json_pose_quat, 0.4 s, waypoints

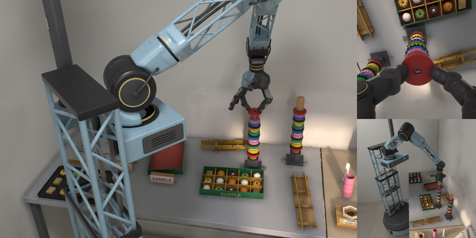R 698 153 1085, 1 0 -100, -52 86 0, 31, tips 0 -23 176, 30 97 176, 0 31 178, -30 96 176. Base. Camera -409 -1048 2009, 44 74 -51, 84 -54 -6
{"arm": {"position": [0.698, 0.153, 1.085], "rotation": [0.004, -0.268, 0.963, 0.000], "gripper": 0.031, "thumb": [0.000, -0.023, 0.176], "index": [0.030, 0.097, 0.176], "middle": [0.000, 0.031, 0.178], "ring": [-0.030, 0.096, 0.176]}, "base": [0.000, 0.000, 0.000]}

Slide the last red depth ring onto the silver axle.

{"arm": {"position": [0.698, 0.151, 1.061], "rotation": [0.003, -0.268, 0.963, 0.000], "gripper": 0.017, "thumb": [0.000, -0.016, 0.173], "middle": [0.000, 0.019, 0.174]}}
